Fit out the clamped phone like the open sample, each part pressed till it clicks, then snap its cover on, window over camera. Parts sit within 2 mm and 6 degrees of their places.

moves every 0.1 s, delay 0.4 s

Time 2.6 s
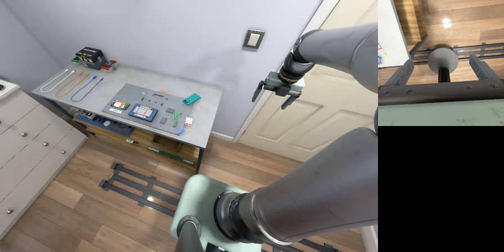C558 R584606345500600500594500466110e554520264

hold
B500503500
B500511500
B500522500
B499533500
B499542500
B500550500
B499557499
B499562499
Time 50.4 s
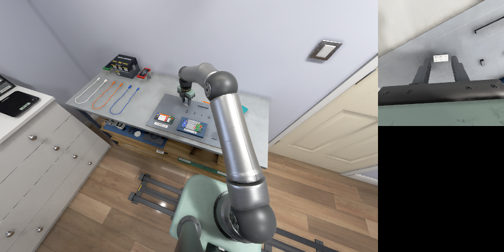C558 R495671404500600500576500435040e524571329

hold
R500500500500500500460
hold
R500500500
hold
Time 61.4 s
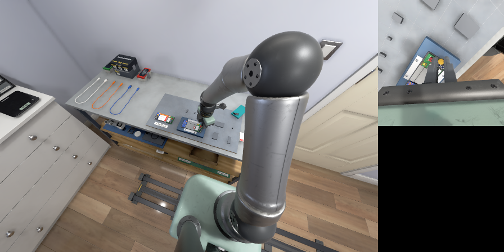C558 R519663352500600500537500407010e534533298

R483509507
R494506503
hold
hold
hold
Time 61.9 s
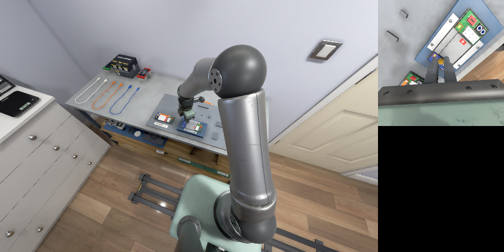C558 R496664362501600499543499410010e522541305

hold
R500502500
R500503500
R500504500
R500505500
R500505500
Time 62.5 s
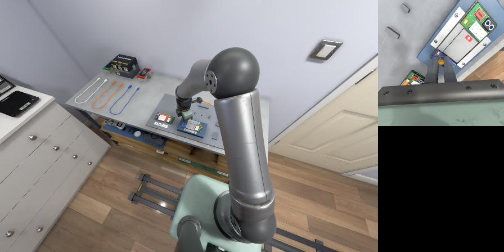C558 R494666363500600500543500410010e521543306

R500504500
R500505499
R500507499500499500500
R500508500
R500510500
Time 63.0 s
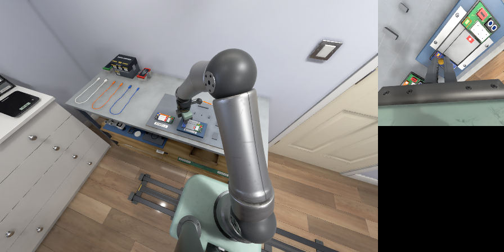C558 R494668363500600500543500410010e520544307

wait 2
R500505500
R500501500500500500510
R500500500500500500505
R500499500
R500495500
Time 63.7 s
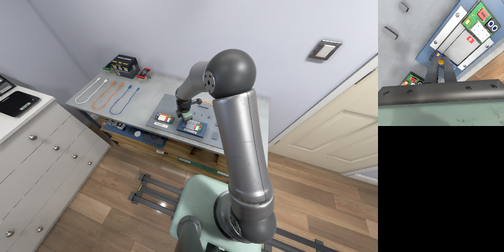C558 R494668363500600500543500410010e520544307

R502490501
R509487502500501500500
R520488504500503500500
R534493508499505500500
R545497510498506501511
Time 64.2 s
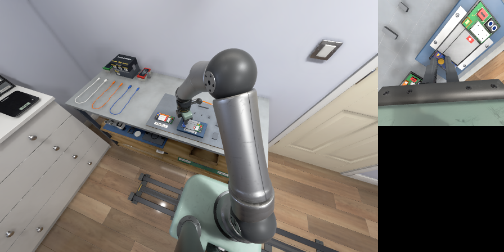C558 R494667363500600500543500410015e521543306

R550500511498507501500e528499506
R552500511499508500500
R552500512499509500500
R551500511498510501500
R551500511498510501500
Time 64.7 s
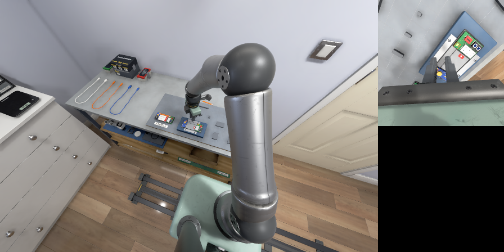C558 R508663366500600499537499407018e528540306

R551500511498510500500
R551500511498509500500
R551501511499509501500
R552501511499509501500
R551500512499508501500
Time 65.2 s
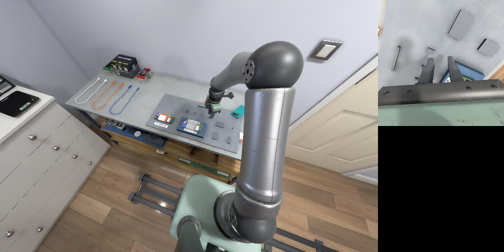C558 R536663372498600496521496402026e542542309

R547502511499507500500
R542503509499506500500
R529506505499504500500
R517509503
R507506501500501500500
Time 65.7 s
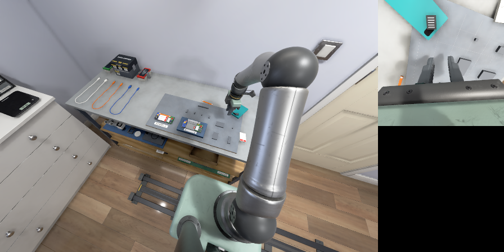C558 R567663379495600493503493400026e557548315

R502502500
hold
hold
hold
hold
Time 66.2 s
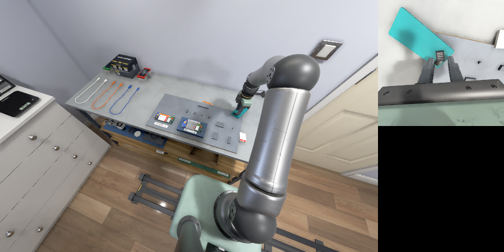C558 R579666381494600492497492400026e561552317

R500501500501495500505
R500501500501488499500
R501501500502480498500
R501502499503472498500
R501502499504466498500
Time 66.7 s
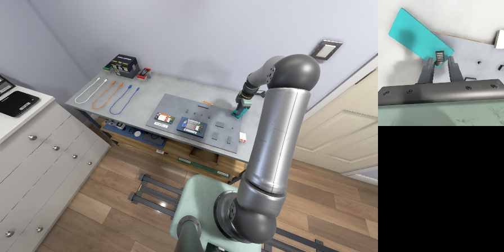C558 R579666381495600493498492400026e561552317

R500502500505464499500e512494492
R499502500505463500500
R501502500506462500500
R500502500506462501500
R500502500505463502500
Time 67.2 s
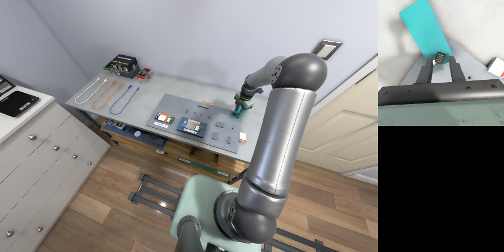C558 R579667381500600497545497411031e563550315

R500502500504464502500
R499503500504466502500
R500502500503473502500
R500502500502481502500
R499504500501490501500
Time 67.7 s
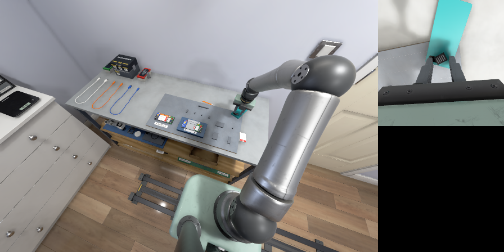C558 R579668381497600507593505463031e572549311

R500506500
R499506500
hold
R500501500
R500500501500500500469
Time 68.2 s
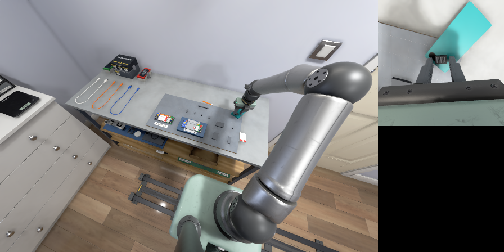C558 R578670381491599509600509500031e581551308

hold
R500500500
hold
hold
hold
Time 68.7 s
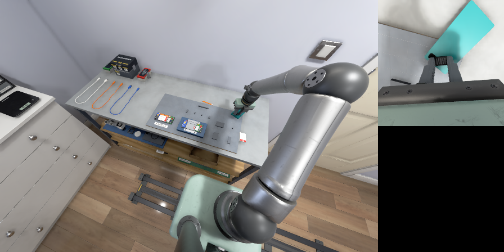C558 R578671381491599509600509499023e581552309

R500495500
R499491499
R492493496499500499500
R484499492497500498500
R476502489496500496500
R474503487495500494500
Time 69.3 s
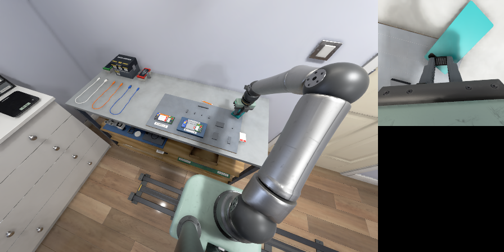C558 R578670381491599509600509499023e581551309

R480508490495500495500
R490512495496500497500
R496512498
R499508500
R500505500
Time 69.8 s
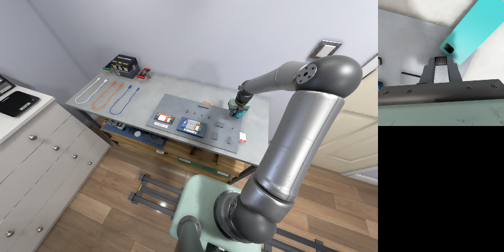C558 R569669377497600503600503499023e572548310

R500503500
hold
hold
hold
R500500500
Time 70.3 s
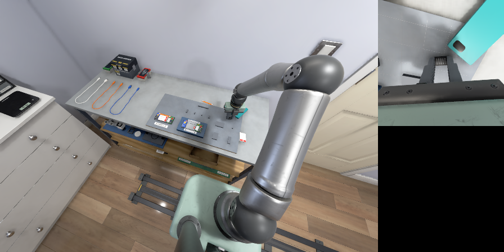C558 R566674375500600500600500499023e569550313

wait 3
R500500500500500500510
R500500500500500500509
hold
hold
R500499500
R500495500
R500492500500502500500
